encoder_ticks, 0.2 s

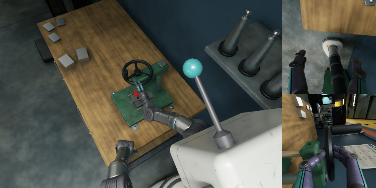R joints 141 -9 16 85 37 43 -32, 543 -91 323, 99 -11 0, 0 -1 100, 9, tips 0 -10 94, 8 11 97, -8 11 96. L joints 147 5 25 111 -26 -43 129, 310 98 133, 0 0 -100, 0 -100 0, 83, tips 0 50 96, 8 -49 97, -8 -49 97. Torso joints 380. Camera 100 157 1110, 42 -26 -87, -52 -86 1
3649,1941,2229,3011,2472,2534,1681,9,0,-10,94,8,11,97,-8,11,96,3719,2107,2335,3306,1751,1553,3511,83,0,50,96,8,-49,97,-8,-49,97,380

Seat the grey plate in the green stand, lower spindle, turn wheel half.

3627,1917,2226,2963,2511,2521,1653,0,0,21,65,8,-19,75,-8,-20,76,3717,2109,2334,3304,1751,1553,3509,83,0,50,96,8,-49,97,-8,-49,97,380
